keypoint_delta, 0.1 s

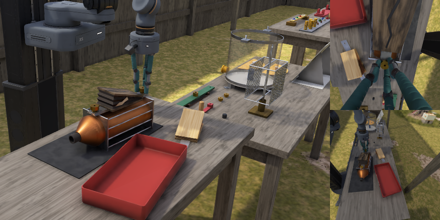R -48 495 1302, 0 100 0, -98 0 -21, 25. Base. Camera 638, 3 40 91, 100 -6 0

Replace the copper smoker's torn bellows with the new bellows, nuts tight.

R500500500510500502490500498 B500500500
